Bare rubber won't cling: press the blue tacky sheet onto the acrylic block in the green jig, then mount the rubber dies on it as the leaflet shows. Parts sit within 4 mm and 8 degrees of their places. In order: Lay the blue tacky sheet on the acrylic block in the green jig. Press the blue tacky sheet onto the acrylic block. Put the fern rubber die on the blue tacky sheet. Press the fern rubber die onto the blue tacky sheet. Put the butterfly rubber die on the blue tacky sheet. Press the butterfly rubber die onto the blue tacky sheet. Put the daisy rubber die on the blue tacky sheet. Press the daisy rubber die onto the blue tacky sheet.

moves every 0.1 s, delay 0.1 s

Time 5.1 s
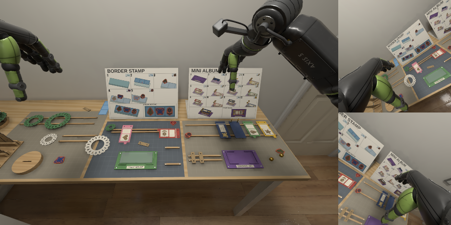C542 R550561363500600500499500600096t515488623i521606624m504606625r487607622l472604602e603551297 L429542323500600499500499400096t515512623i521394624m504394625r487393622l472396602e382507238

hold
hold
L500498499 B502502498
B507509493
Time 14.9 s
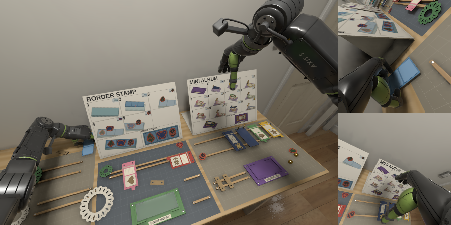C542 R550561362500600500500500600096t515488623i521606624m504606625r487607622l472604602e603551297 L395659365493597522404500471028t516483607i516422608m506456566r490460558l479460553e401598283

L499486497m500499498r499499498
L494486493
L488487486
L484487476i501510497m500499499r500498499l500499499
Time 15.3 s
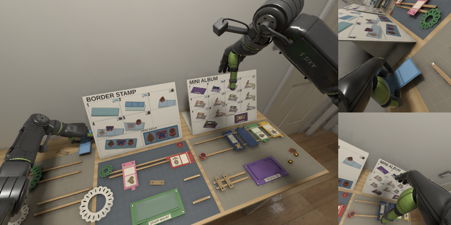C542 R550561362500600500500500600096t515488623i521606624m504606625r487607622l472604602e603551297 L393653363493597522404500471028t516483607i517422608m506455563r490459556l478459552e399598281

L484485467
L491484460
L500485455
L511488454499496499500
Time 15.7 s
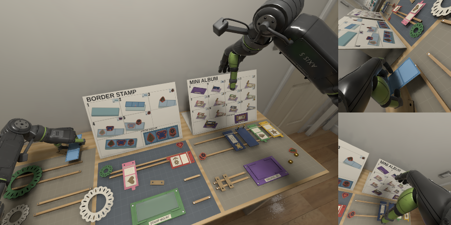C542 R550561362500600500500500600096t515488623i521606624m504606625r487607622l472604602e603551297 L388648349493597522404499471029t516483607i516422608m506455562r490457556l478458551e391601267

L520490456499492499500
L528493461500488500500
L534495465500486500500
L539496469500484499500
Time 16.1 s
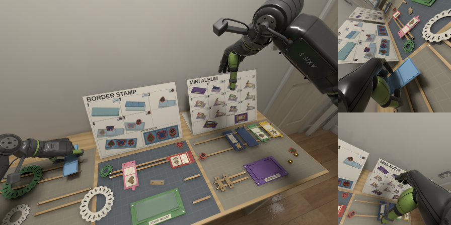C542 R550561363500600500500500600096t515488623i521606624m504606625r487607622l472604602e603551297 L396644332490597521409499458029t516483607i516422608m506455562r490457556l478458551e385606244

L542497472499482499500
L545498475499480500500
L546498478500479500500t501494498i500505499e522520478
L547498480500479500500t501496499i500503500e530525483
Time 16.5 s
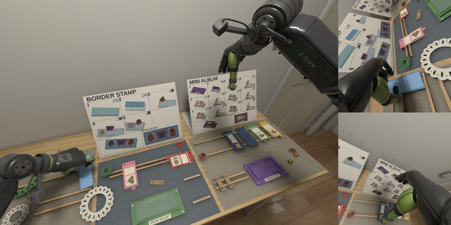C542 R550561363500600500500500600096t515488623i521606624m504606625r487607622l472604602e603551298 L414643320484597517424499435017t516475605i518432605m506455562r490457556l478458551e389611228

L537499485500482499500t501502501i500502503m500502512r500503510l501503509
L519499493t501500502i500502503
Lt500499501i500503502r500502509
L499499499t500496501i500504501
